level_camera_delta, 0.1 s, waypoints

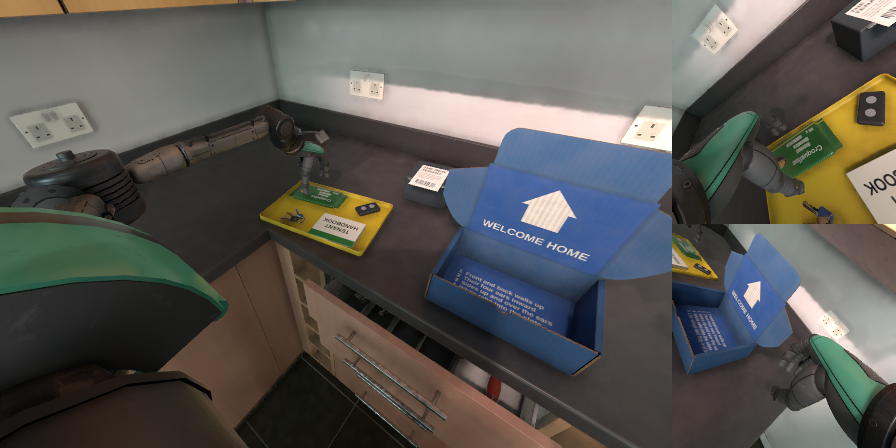R 477 280 143, 0 97 25, 4 -25 97, 30, tips 15 25 124, 21 69 125, 4 70 126, -13 70 121, -28 72 110. L -74 390 647, -1 100 -1, -46 -1 -89, 84, tips 15 2 124, 24 -97 126, 6 -96 125, -10 -40 66, -22 -39 60. Base. Head 38 37. Camera 458, -3 65 76, 100 4 0

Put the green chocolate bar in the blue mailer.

R499501500500499500501t500500500i500500499m500500500r500500500l500499499 L500502502500499500500t500500500i500500500m500500500r500500500l500500501 B500500500 E495501
